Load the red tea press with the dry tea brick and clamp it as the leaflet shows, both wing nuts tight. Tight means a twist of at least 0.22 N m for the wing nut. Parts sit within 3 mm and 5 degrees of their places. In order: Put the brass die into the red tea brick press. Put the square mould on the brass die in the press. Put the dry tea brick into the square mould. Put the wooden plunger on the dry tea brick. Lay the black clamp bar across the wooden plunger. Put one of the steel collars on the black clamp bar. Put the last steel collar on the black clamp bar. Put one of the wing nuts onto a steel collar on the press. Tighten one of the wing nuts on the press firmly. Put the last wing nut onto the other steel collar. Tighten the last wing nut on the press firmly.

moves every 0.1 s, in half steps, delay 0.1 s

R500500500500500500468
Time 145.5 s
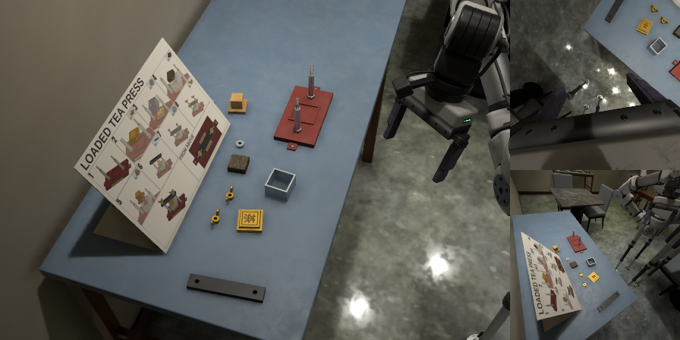C552 R558690404474594480445503584110e602680489

R495504502500502500500
R487512505499504502500
R474526511498506504500
R458542517497512507500
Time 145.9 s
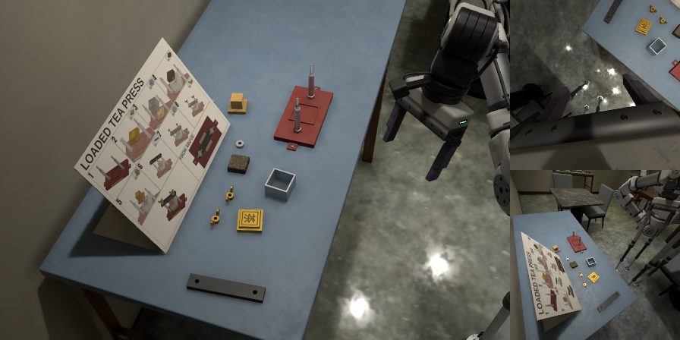C552 R556691405473594480447503585090e602680490

R438558524496516509500
R424572532495520511500
R416580537495522513500
R411582537495524513500
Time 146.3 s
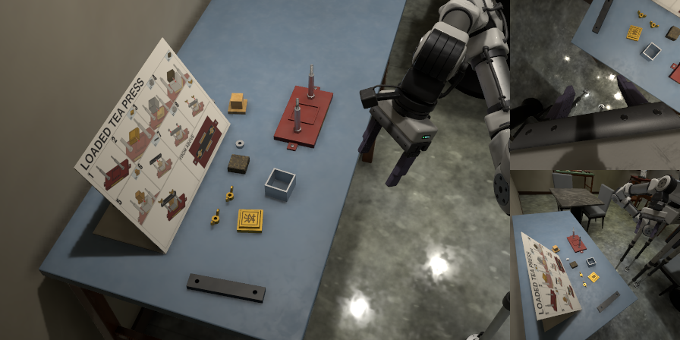C552 R540706412463591481459502591078e604689494

R411582537497524514500
R411584537498526516500
R410584539498526516500e494536510
R410582539498524514500e485536509
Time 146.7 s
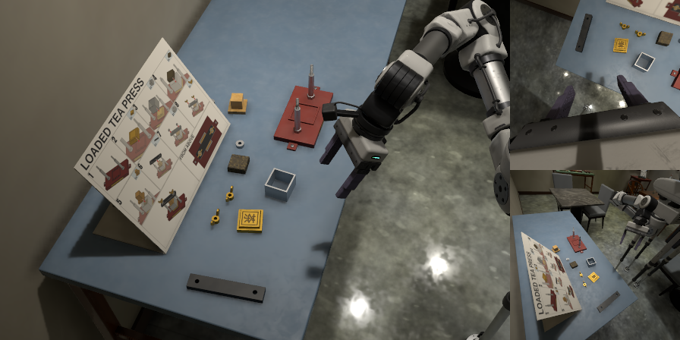C552 R521724420452587487476501597078e603697496

R410582539498524514500e479532504
R410584539500526515500e472534504
R412584540500524515500
R413586538500522515500
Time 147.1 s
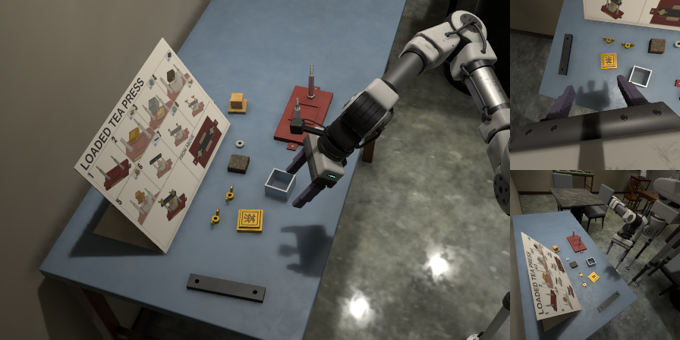C552 R505739427443582494491501600078e599702497

R424586532501520513500
R438584524501516509500
R453576513501510507500
R466568508
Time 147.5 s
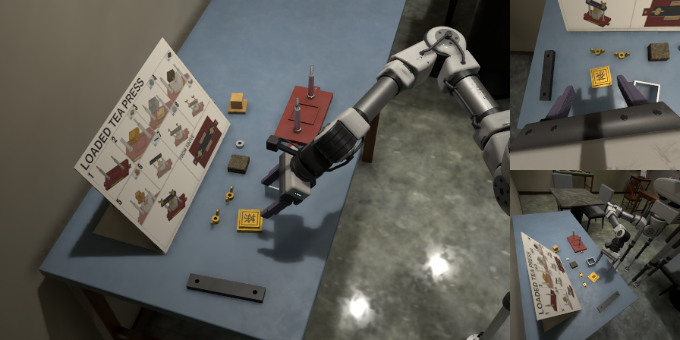C552 R490757434437578502503500600078e592712497

R478552506501502503500
R486536503
R493522501
R496512500
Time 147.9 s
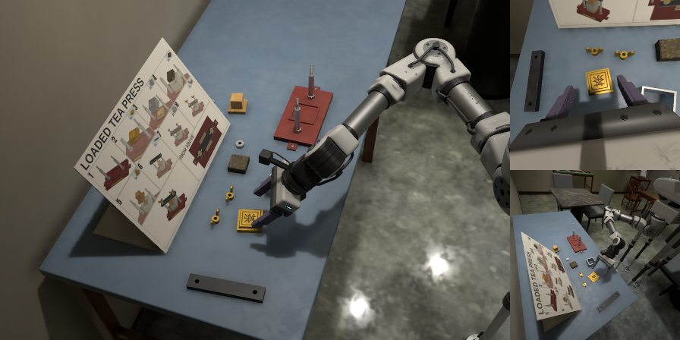C552 R486767435436577503505500600078e588719496

R498506499
hold
hold
hold
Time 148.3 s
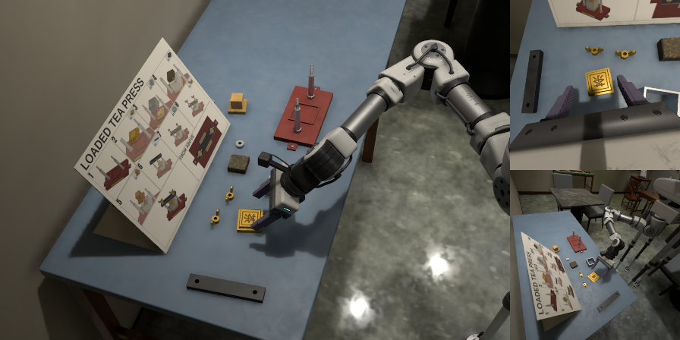C552 R486768434436577503505500600078e588720496

hold
hold
hold
R494510504500502500500
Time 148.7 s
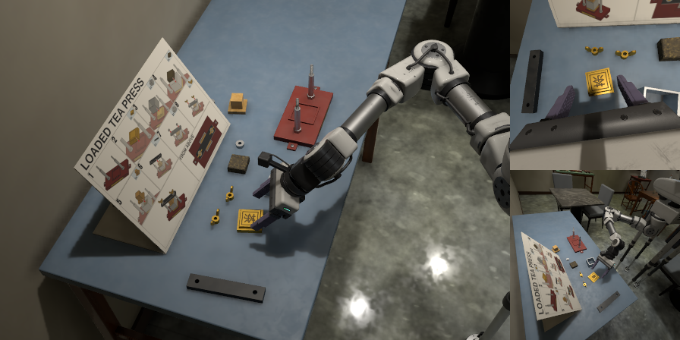C552 R486768434436577503505500600078e588720496

R486522507
R480534507
R480540507500502500500
R485538505
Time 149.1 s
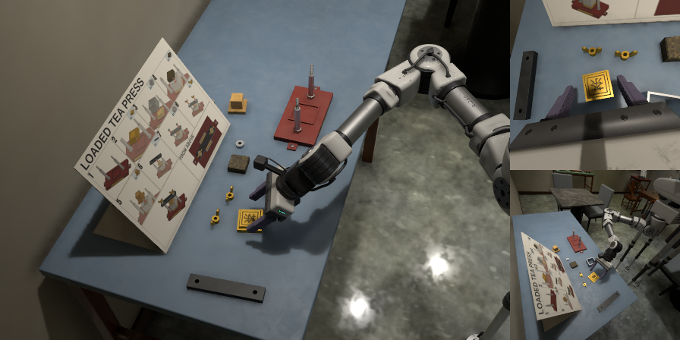C552 R482774436436577504506500600078e585724495

R490528503
R496518500
R497512501500500500460
R498506499500500500460
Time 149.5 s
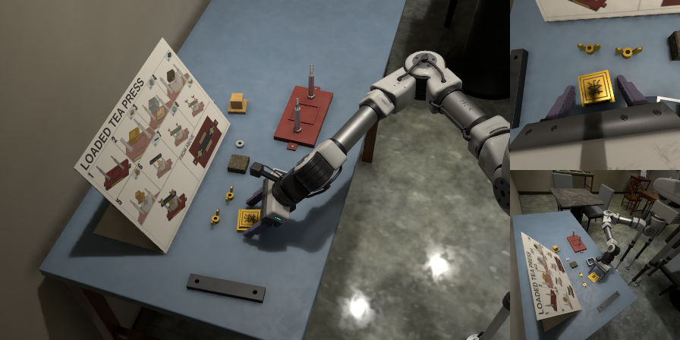C552 R481778436436577504506500600078e585727494

R498504499500500500460
R500502500500500500460
R500502500500500500460
R500502500500500500490
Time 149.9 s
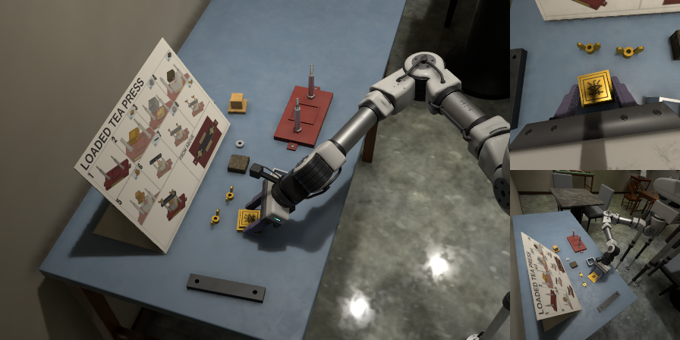C552 R481779436436577504506500600058e584727494

R500502500500500500490
R500502500500500500490
hold
hold
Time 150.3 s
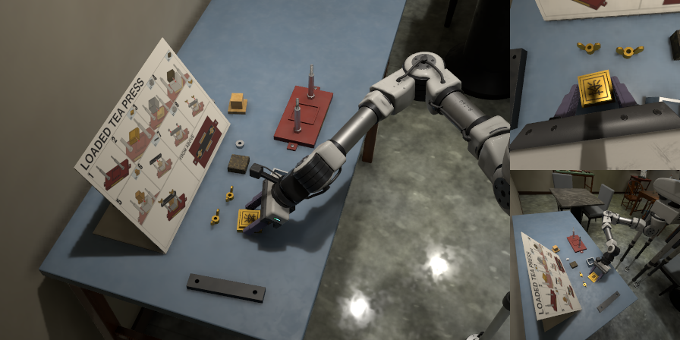C552 R481779436436577504506500600058e584727494

hold
hold
hold
R500488500e503486503
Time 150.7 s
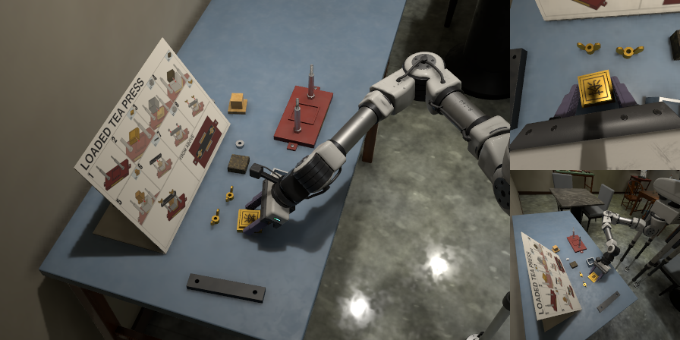C552 R481779436436577504506500600058e584727494

R501472503e505478504
R501444507e508464506
R508420518499502502500
R516410539499504502500
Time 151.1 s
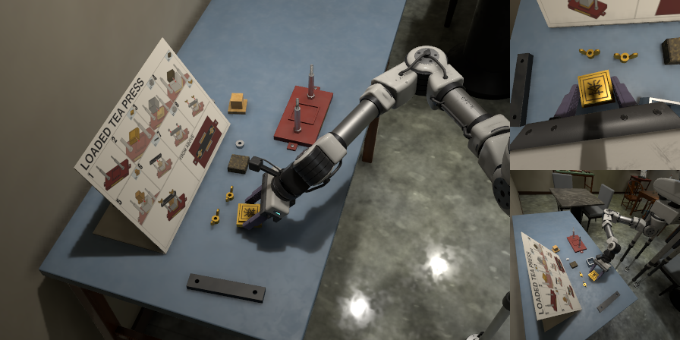C552 R481772437436577504506500600058e585723495

R526414563500506500500
R536428591500508500500
R543440611500510500500
R548448619500510500500
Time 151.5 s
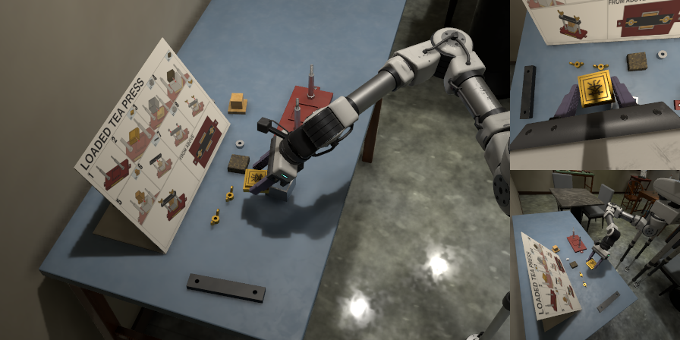C552 R487755452436577507511500599058e596714498

R548450619502510501500
R548452619502512501500
R548452619500512500500
R548452619499512502500
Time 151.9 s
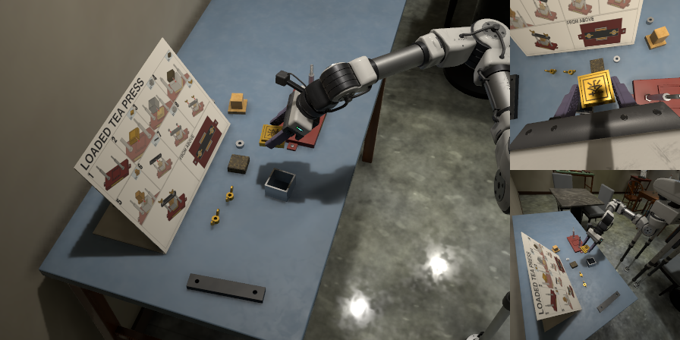C552 R499744480438577513520500598058e621710500

R548452619499510502500
R550454620500510500500
R549460617500512500500
R545484605502510501500
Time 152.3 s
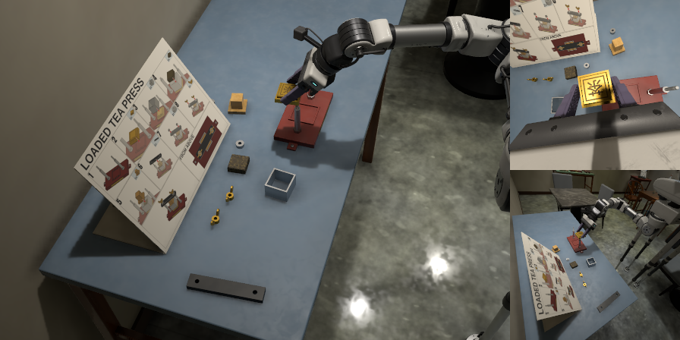C552 R509735505438577517527501596058e634709499

R539516590502508501500
R527558565500506500500
R517590542500504500500
R509610519
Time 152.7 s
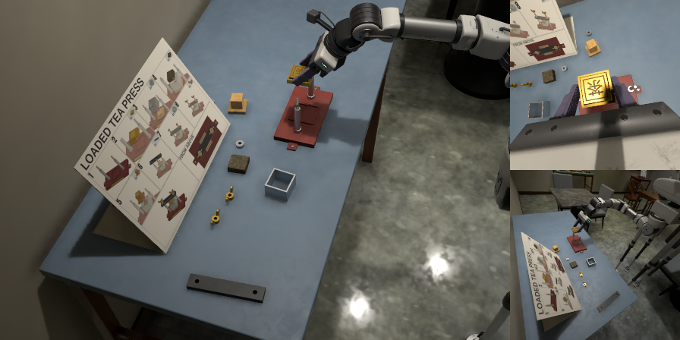C552 R515746520439577520532500595058e639717498

R505612504
R501596498
R501572498
R502546496
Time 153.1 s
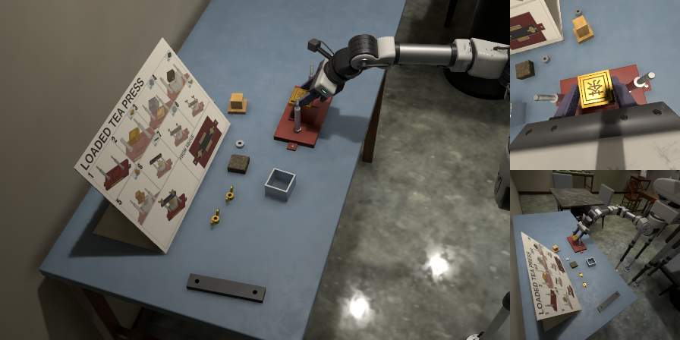C552 R516765521439577520532500595058e641726498

R502526496
R501512498
R502506501
hold
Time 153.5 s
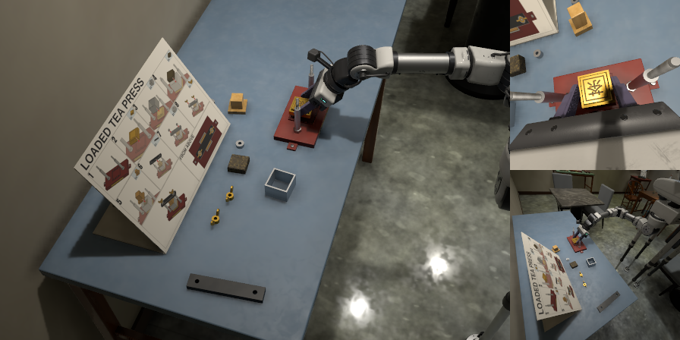C552 R516771521439577520532500595058e641730497

R501498498
hold
hold
hold
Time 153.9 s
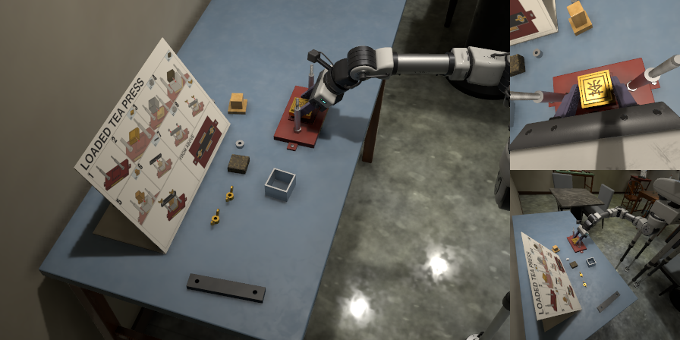C552 R516771520439577520532500595058e641730497

hold
hold
R506502500500502500500
R510508502
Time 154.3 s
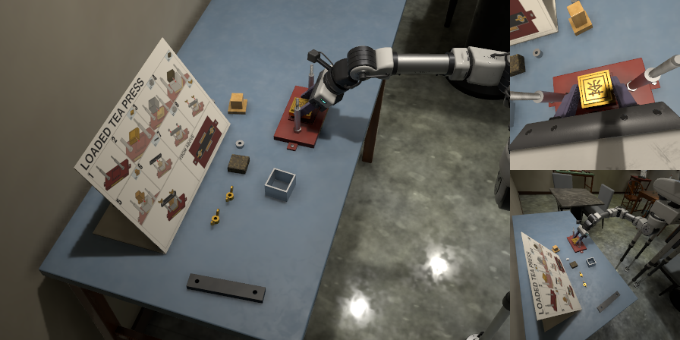C552 R516771520439577521532500595058e641730497

R508510501500502500500
R503510499
R501508498
R501508498
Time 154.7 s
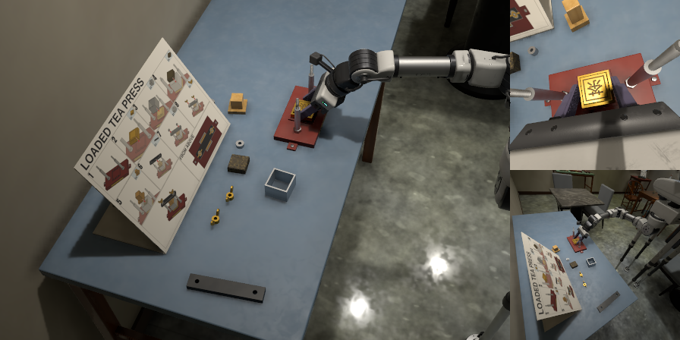C552 R517774521440577521533500594058e642732497

hold
hold
R500502500500500500512
R500500500
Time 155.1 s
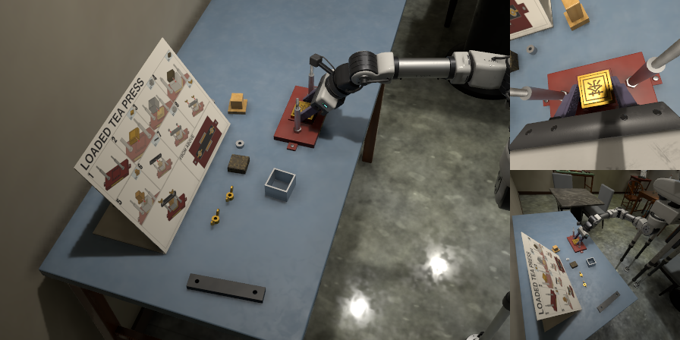C552 R517774521440577521533500594058e642732497

hold
hold
hold
hold
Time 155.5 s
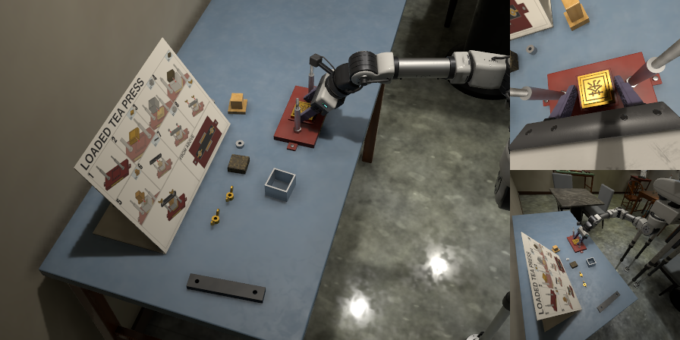C552 R517774521440577521533500594070e642732497

hold
hold
R500490500
R500474500
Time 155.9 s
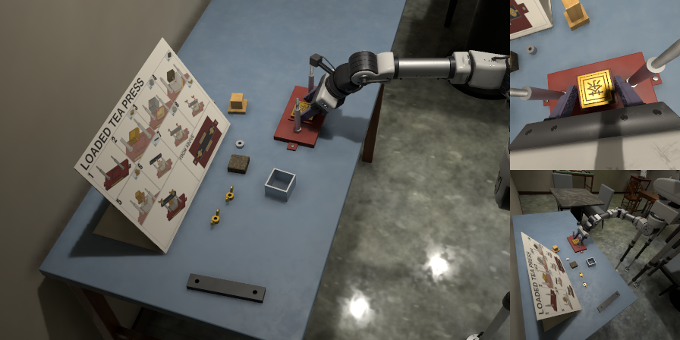C552 R517774521440577521533500594070e642732497

R500450500
R500430500
R500406500
R501388498
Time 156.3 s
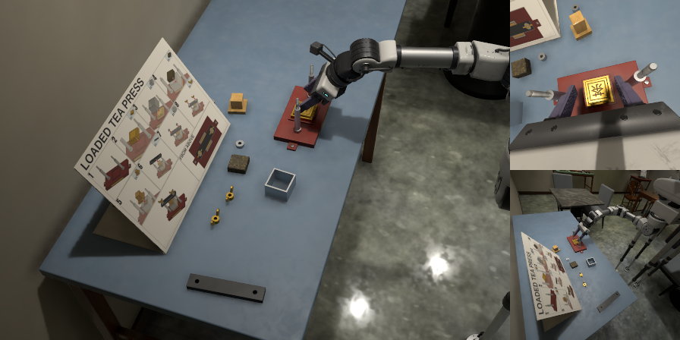C552 R517760520440577521533500594070e642724497

R497388486
R493402469500502500509
R488430445
R486460425499504497500e483450499
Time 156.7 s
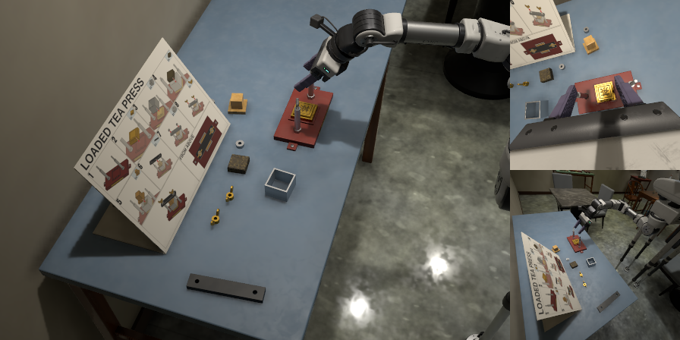C552 R516739514440577522534500594074e640713498

R479494403499504497500e473464502
R477518389499504497500
R476534384499504497500
R476538384499504497500
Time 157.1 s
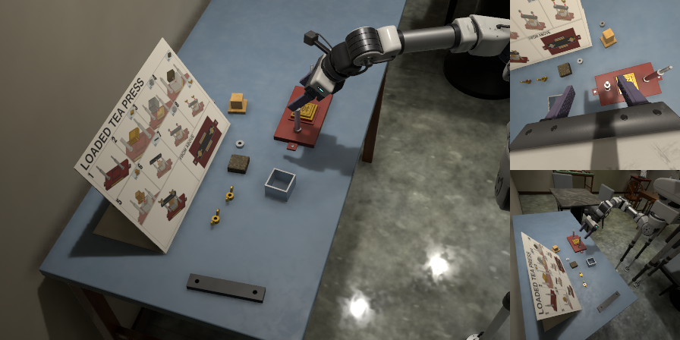C552 R511742492442578523537500593079e633707498

R477538382499504497500
R478540385499504497500
R479544394499504497500
R477548408
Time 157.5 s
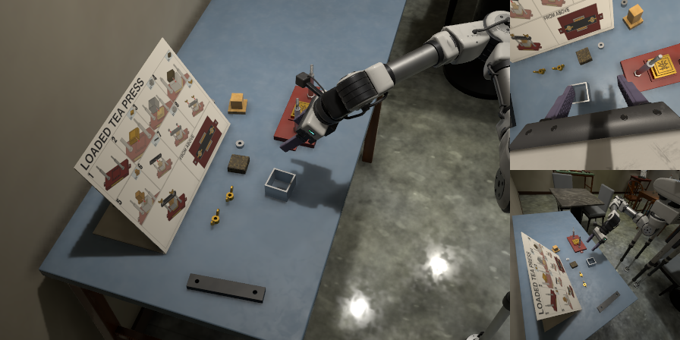C552 R506750468444579525540500592079e617705499

R479552435498502499500
R483552463
R489542485
R493528497
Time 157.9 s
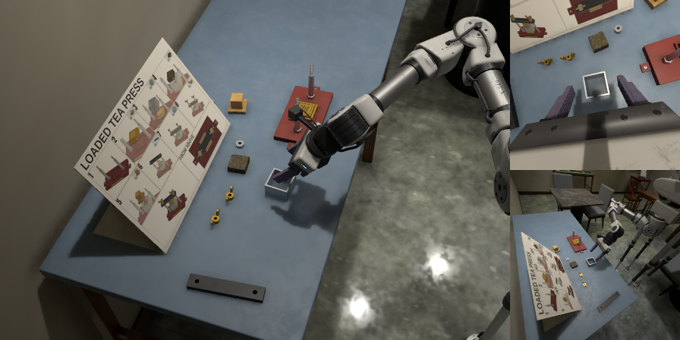C552 R503760459445580525541500591079e607709499

R497518501
R497510501
hold
R500502500
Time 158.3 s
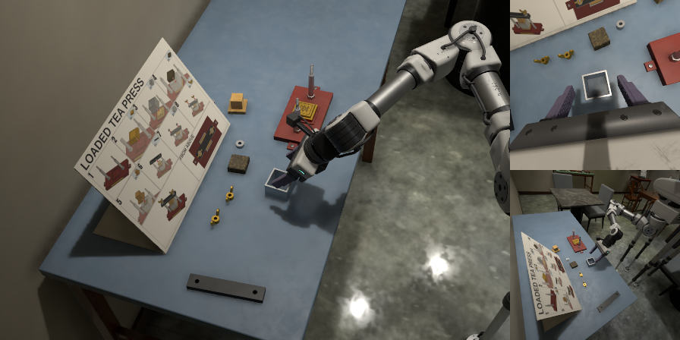C552 R502763459445580524541500591079e606711500

hold
hold
hold
R496512500501500498500
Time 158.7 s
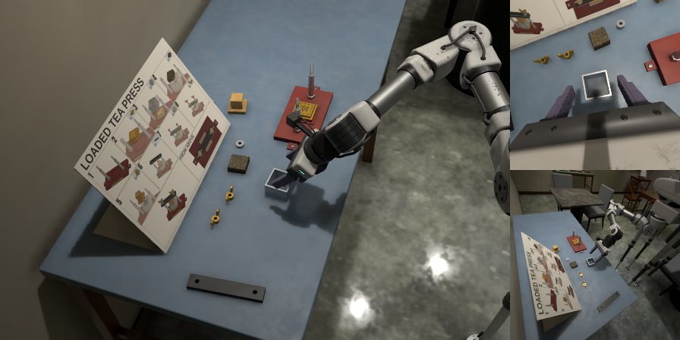C552 R502763459445580524541500591079e606711500

R490524503
R488534504
R490538504
R492536503
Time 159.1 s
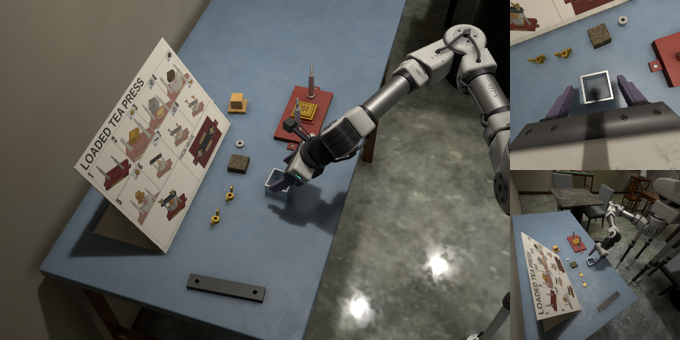C552 R500770460445580525541500591079e604714499

R495530502e494510500
R496520500
R498512499500500500460
R500506500500500500460
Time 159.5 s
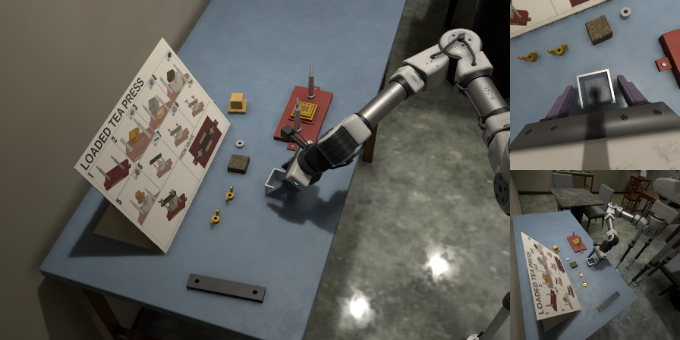C552 R499774460445580525541500591079e603716499

R499502502500500500460
hold
R500500500500500500460
R500500500500500500460
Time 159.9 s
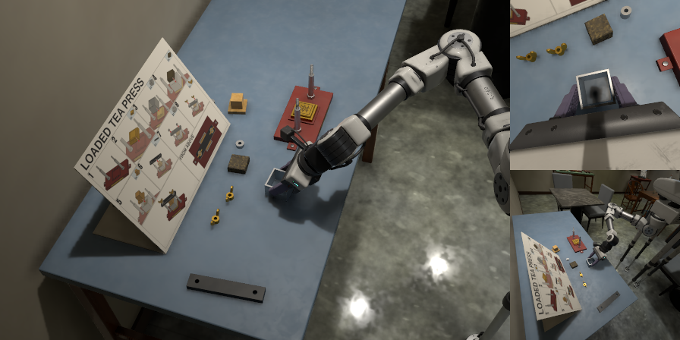C552 R499775460445580525541499591058e603716499

R500500500500500500490
R500500500500500500490
R500500500500500500490
hold
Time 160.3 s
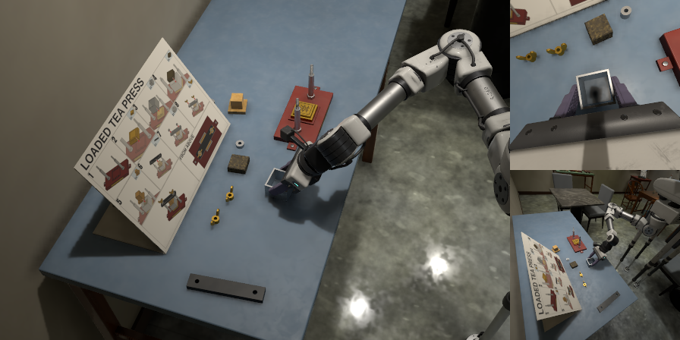C552 R499775460445580525541499591058e603716499

hold
R500488500
R500472500
R501444503
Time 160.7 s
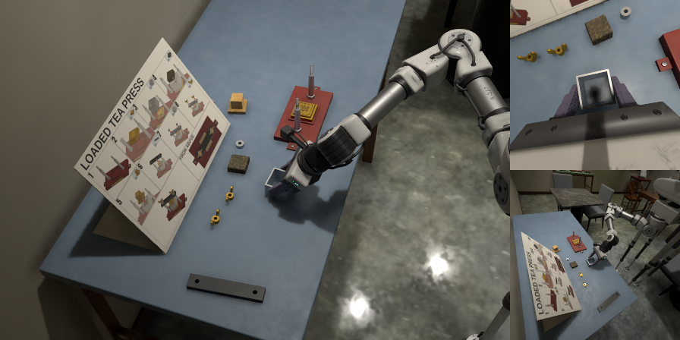C552 R499772460445580525541499591058e603715499

R503420508
R506402522
R511398541500498500500
R518402566
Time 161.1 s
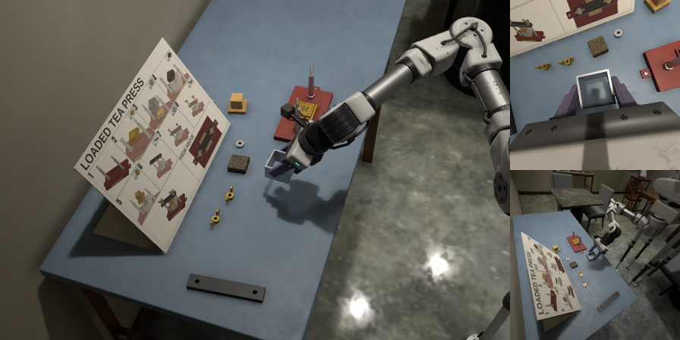C552 R500754465445580524540500592058e608706499

R524414588500496500500
R529432607500496500500
R532450617500496500500
R532458621502496501500
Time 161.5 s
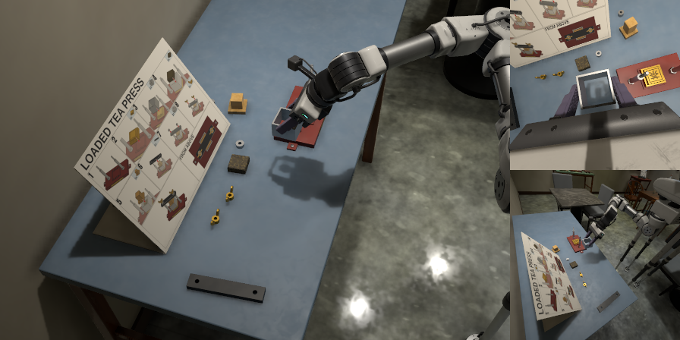C552 R506740482445580523538500593058e620702499

R534462622502496501500
R534472618502496501500
R532492611500496500500
R527524591500496500500
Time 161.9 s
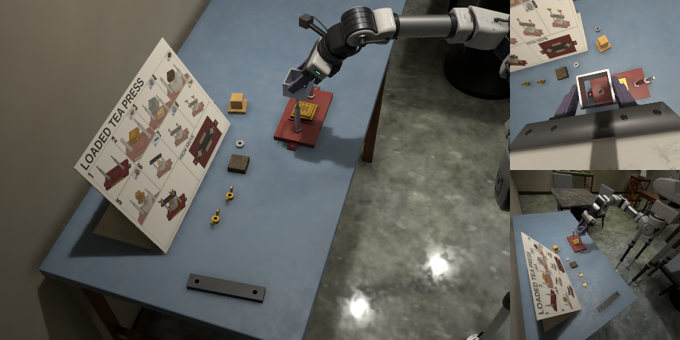C552 R513734510444580521534499594058e634706498

R521556569
R513588542
R507602520
R502592505499498502500
